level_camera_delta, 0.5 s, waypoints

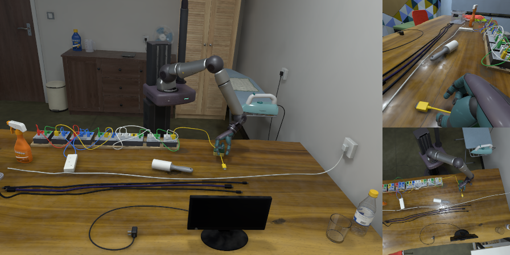R 242 836 1428, 6 84 -55, -99 0 -11, 19, tips 15 23 124, 15 71 126, 6 43 74, -10 40 66, -21 39 59. Base. Camera 1647, 3 43 90, 100 -7 0

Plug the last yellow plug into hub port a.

R505513453512497501501t500500500i500500500m500500500r500500499l500500500 B500500500
